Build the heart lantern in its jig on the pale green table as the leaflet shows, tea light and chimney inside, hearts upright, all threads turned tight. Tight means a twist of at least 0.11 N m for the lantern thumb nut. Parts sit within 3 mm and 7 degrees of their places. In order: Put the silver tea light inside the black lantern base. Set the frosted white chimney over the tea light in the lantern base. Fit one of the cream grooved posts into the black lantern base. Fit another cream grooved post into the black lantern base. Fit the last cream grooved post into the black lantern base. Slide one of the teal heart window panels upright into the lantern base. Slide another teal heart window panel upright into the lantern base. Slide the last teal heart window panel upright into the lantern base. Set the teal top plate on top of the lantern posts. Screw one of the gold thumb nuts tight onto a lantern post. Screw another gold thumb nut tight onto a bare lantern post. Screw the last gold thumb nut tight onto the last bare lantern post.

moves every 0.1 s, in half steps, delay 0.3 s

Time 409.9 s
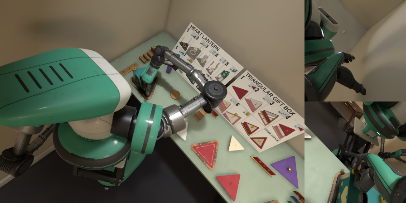C566 R516703360499600499443499418003t508534607i528559608m506545571r490542563l478540557e579643321 L397677355449447567439578515096t515512623i521394624m504394625r487393622l472396602e377688255

Rt508503497i495495497
Rt507503497
hold
Rt503498500i499500500
Rt502497500i499503500
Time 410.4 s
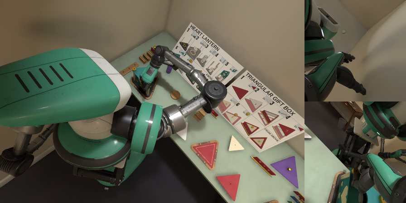C566 R516703361499600499443499418006t515532607i520563609m506545571r490542563l478540557e579643321 L397677355449447567439578515096t515512623i521394624m504394625r487393622l472396602e377688255

Rt501497499
Rt496498499i503502499
Rt490500500i508500500
Rt487502501i512497500
Rt488503500i510496500
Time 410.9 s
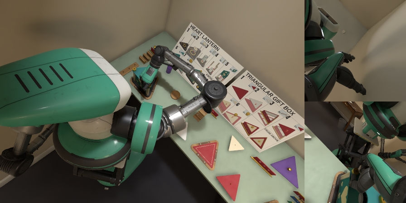C566 R516703360499600499443499418011t520529607i517566609m506545571r490542563l478540557e579643321 L397677355449447567439578515096t515512623i521394624m504394625r487393622l472396602e377688255

Rt495504500i505495499
Rt501506499i499493498
Rt505507499i496492498
Rt506506499i496494499
Rt504504499i496496499
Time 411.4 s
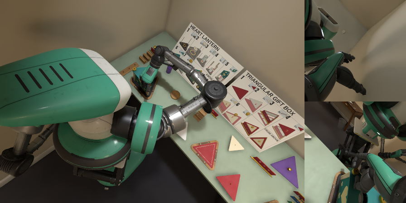C566 R516703360499600499443499418008t505531606i530562608m506545571r490542563l478540557e579643321 L397677355449447567439578515096t515512623i521394624m504394625r487393622l472396602e377688255

Rt505503499i496496498
Rt505503498i495497497
Rt507502498i495497497
Rt507503498i494497498
Rt508503498i495495498
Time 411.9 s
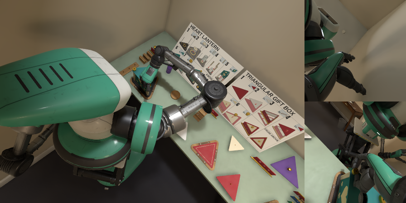C566 R516703360499600499443499418003t508534607i527559609m506545571r490542563l478540557e579643321 L397677355449447567439578515096t515512623i521394624m504394625r487393622l472396602e377688255

Rt507503498i495494498
Rt506504497
Rt503504497i499494497
Rt502501498i500498498
Rt502498499i500502499
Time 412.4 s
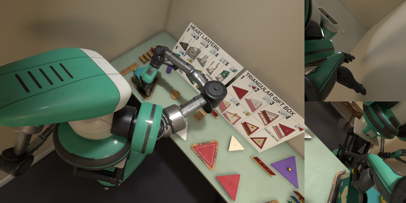C566 R516703360499600499443499418007t516532607i520563609m506545571r490542563l478540557e579643321 L397677355449447567439578515096t515512623i521394624m504394625r487393622l472396602e377688255

Rt502497500i500504500
Rt501497500
Rt499498500
hold
Ri501500500
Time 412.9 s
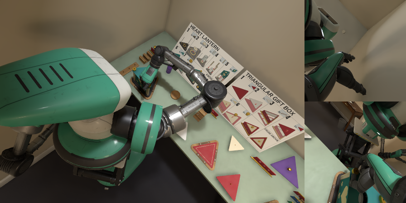C566 R516703360499600499443499418011t520529606i518565608m506545571r490542563l478540557e579643321 L397677355449447567439578515096t515512623i521394624m504394625r487393622l472396602e377688255

Ri500500499
Rt498499500i499501499m500499503r500499501l500499501
Rr500500502l501499502
Rt499502500i500498500r500499503
Rt500505500i501495500
hold
Ri500495500
